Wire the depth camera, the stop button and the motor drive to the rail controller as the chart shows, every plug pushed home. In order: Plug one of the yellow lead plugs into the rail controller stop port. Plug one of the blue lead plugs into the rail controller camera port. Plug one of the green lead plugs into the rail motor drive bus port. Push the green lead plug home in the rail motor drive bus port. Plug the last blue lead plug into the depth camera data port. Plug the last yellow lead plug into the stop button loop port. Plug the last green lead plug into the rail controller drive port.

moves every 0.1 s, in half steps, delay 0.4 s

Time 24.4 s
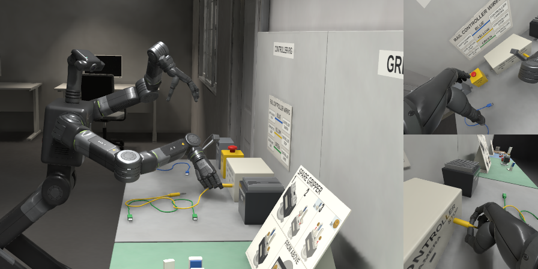C510 R520645782552586500509495401000t518538605i520554607m507545563r490542556l478542551e433618758 L479566854500600500400500492096t515512623i521394624m504394625r487393622l472396602e435564914

hold
Rt502511494i503488492
hold
hold
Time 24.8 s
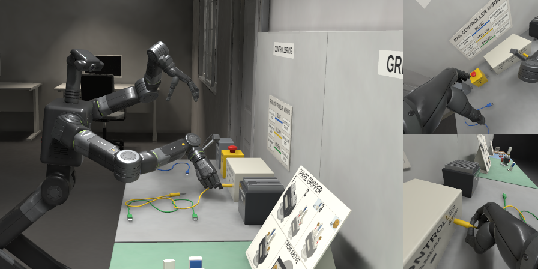C510 R520645782553585500509495401000t517538606i519553608m507545562r490543556l478542551e433618758 L479566854500600500400500492096t515512623i521394624m504394625r487393622l472396602e435564914

hold
Lm500501500
Li498500500m500515500r500508501l500501501
Li496500500m500547485r500538496l502520507
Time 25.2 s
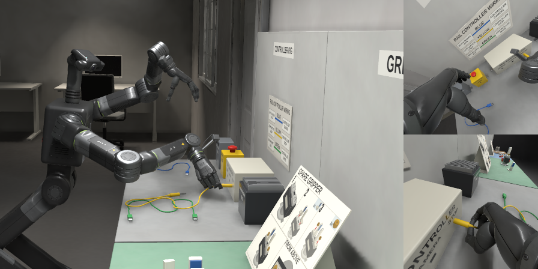C510 R520645782552585500509495401000t517538606i519553608m507545562r490543556l478542551e433618758 L479566854500600500400500492096t515512623i521394624m504394625r487393622l472396602e435564914

Li495500500m501555465r502563471l505552498
Lm502541453r502553450l507562471
Li498500500m502517465r502526452l505541452
Lr501504473
Lm501501495l500500483
Ll500499496
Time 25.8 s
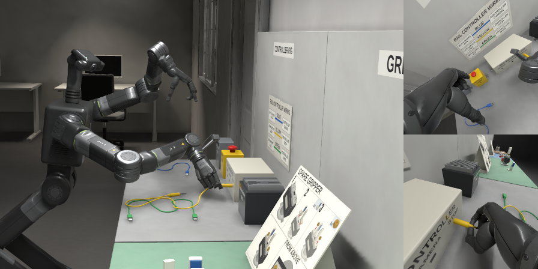C510 R520645782552585500509495401000t517538606i519553608m507545562r490543556l478542551e433618758 L479566854500600500400500492076t515512623i517395624m505447601r488448605l475435607e435564914

Rt501509495i502490494m500500501r500500501 Lt500495501i500505501m500500499r500500499l501499498
Rt501501499i501500497m500500504r500500503l501498502 Lt500489501i500511501
Rt500492500i499510499m500499508r500498508l500499504 Lt500488501i500512501
Rt500490501i498514500m499501508r500499506l500498505 Lt500489499i500513495
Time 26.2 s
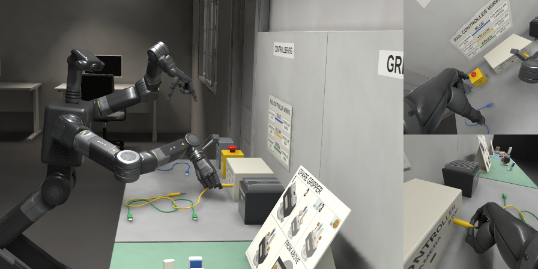C510 R520645782552585500509495401000t517538606i519553608m507545562r490543556l478542551e433618758 L479566854500600500400500492072t515512623i515395624m507456575r490460567l478462561e435564914

Rt500489502i498513500m499500506r500499503l500499504 Lt500490494i500513487
Rt500494500i499506500m500499505r500500502l500500502 Lt500488486i501513483
Rl501500502 Lt501489484i501510488
Ri500499500r500500502 Lt501491488i501510495
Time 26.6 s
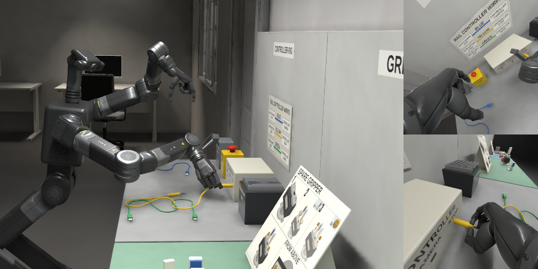C510 R520644782553585501509495401006t517532606i518562607m506544570r490541562l478540555e433618758 L479566854500600500400500492051t515499624i515410624m506456574r490460566l479461560e435564914

Rr500500502l501500502 Lt501489494i501510499
Lt501490498i501505500
Rr500499501 Lt500496500i500503500
Rl500500501
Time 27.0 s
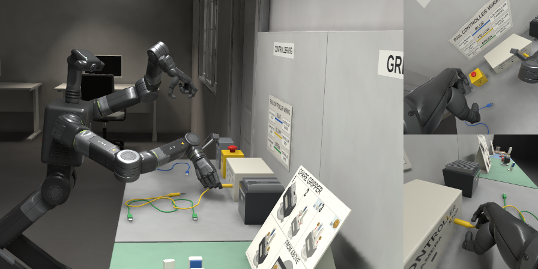C510 R520644782553585501509495401014t517526606i517568607m506543574r490541564l479539558e433618758 L479566854500600500400500492029t517485608i517426608m506456574r490460566l479461560e435564914

Lt500501500
Lt500497500
Lt500499500i500501500
Lt500497499i501505499m500500499r500500499l500500499
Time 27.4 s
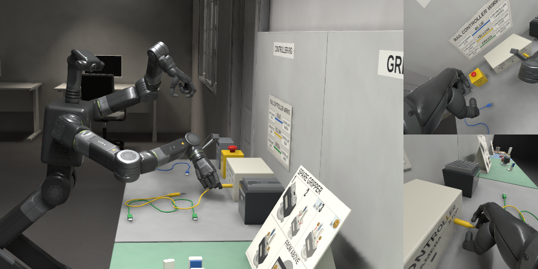C510 R520644782552585500509495401014t517526606i517568608m506543574r490540566l479539559e433618758 L479566854500600500400500492018t517477607i517432608m506456574r490460566l479461560e435564914

R496496501 L497506506t500499500i500501500m499500500r500500499
R493490501e502488496 L498518510497500497500i500499500m500500501r500499500e500502524
R484478501 L499536520494500497500m500500501r500500501e499506550
R472464499 L501556531492502494500e498514575
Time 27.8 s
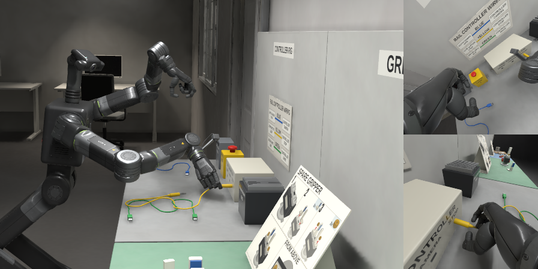C510 R520644782552585500509495401014t517526606i517568608m506543574r490540566l479539560e433618758 L479566854500600500400500492015t517475607i517433608m506456574r490460566l479461560e435564914

R455450498500498500500 L502578541489504494500e495522592
R439442496499494501500 L505598550486504494500e490532607
R434438493498486504500 L505608555485504498500e488554606
R434432493498478507500 L506610557485504498500e489574594
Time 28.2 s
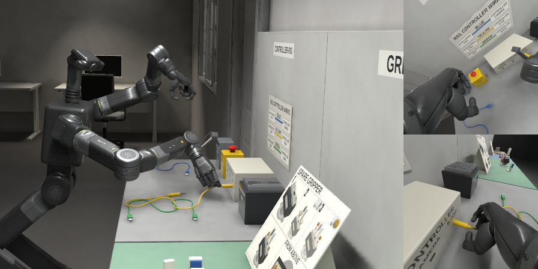C510 R518640782553585500509495401014t517526606i517568608m506543575r490540566l479539560e432616756 L480572857502600497400502492015t517474607i517432608m506456575r490460566l479461559e435565922

R437436493497470508500 L506614557485504498500e485586587
R442434493497462508500 L508612556485504498500e478596583
R445436491498460510500 L506616557483504499500e470600579
R448434491497458511500 L506616557483504499500
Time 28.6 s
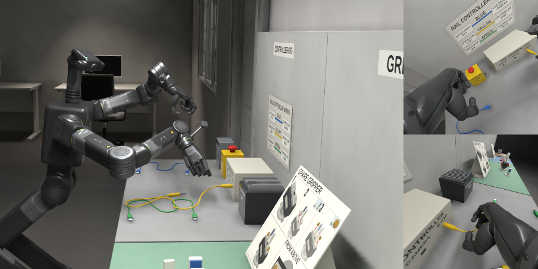C510 R506629781551586504517494402014t517526606i517568608m506543575r490540566l479539560e427612748 L481592866505599488400504494015t517474607i517432608m506456575r490460566l479461559e433575942

R449434492495458510500 L507614558483504499500
R449434495495458510500 L508612556484504501500
R448436494495458510500 L508606553486502499500
R448436494494458508500 L507594546487502501500
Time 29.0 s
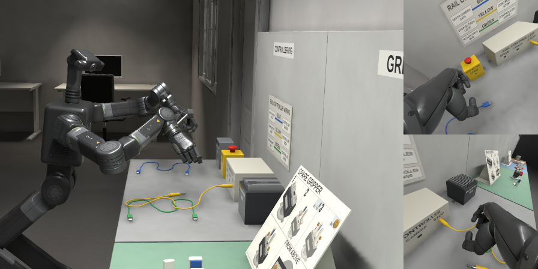C510 R495616779543589514542494409014t517526606i517568608m506543575r490540566l479539560e419605738 L483614877506597477400505497015t517474607i517432608m506456575r490460566l479461559e427594957

R448438494493460507500 L504572537490502498500
R448436494493460507500 L502550526493502498500
R451440494493462507500 L501530516e484508515
R456446494494464505500 L501514507497500500500
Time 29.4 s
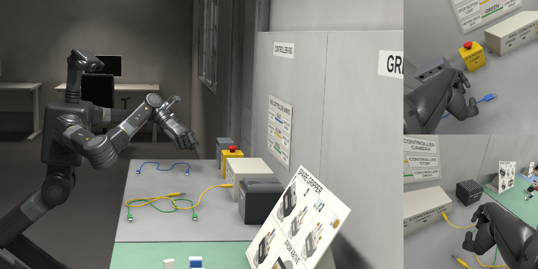C510 R485604778532592521566494425014t517526606i517568608m506543575r490540566l479539560e411599732 L484634886505595468400505498015t517474607i517432608m506456575r490460566l479461559e417608968

R465458497496472504500e485482492
R475470499497480506500e490482495 L499500501
R484482501498488504500e494488497
Re500496500
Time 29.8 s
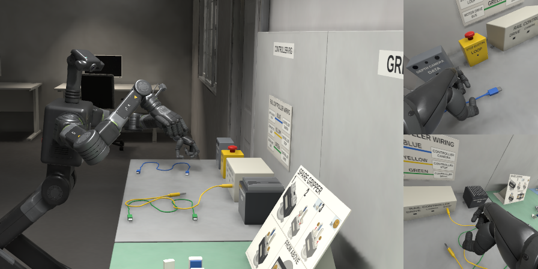C510 R476592777523594524583494444014t517526606i517568608m506543575r490540566l479539560e405595728 L485641890505593465400505499015t517474607i517432608m506456575r490460566l479461559e413611971

hold
R499502501
hold
hold
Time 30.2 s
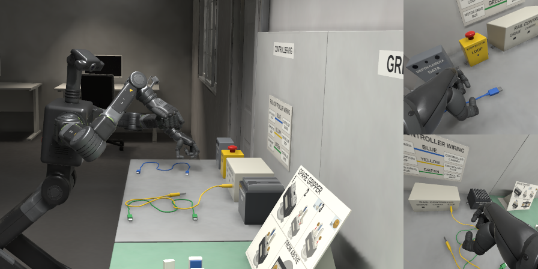C510 R472588777518595524588495453014t517526606i517568608m506543575r490540566l479539560e403593728 L485641890505593464400505499015t517474607i517432608m506456575r490460566l479461559e413611971

hold
hold
R497502500 L496502501
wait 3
L499508490
L500514476500502500500
